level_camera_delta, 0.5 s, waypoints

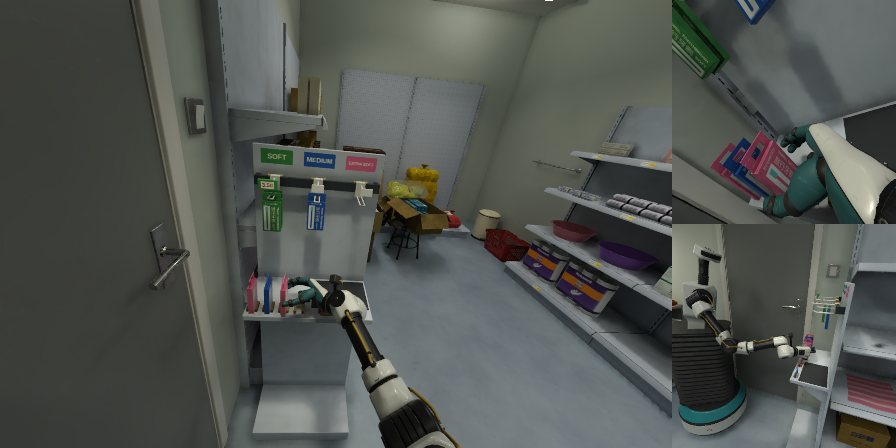R -104 537 614, -96 29 -5, -6 0 100, 73, tips 15 3 125, 24 92 126, 6 91 125, -10 41 66, -22 39 59. Base. Head -35 16. Camera 602, 4 41 91, 100 -10 0

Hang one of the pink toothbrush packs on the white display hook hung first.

R493501500500500500486t500508500i500493500m500493500r500500501l500500500 B500501500 E501500
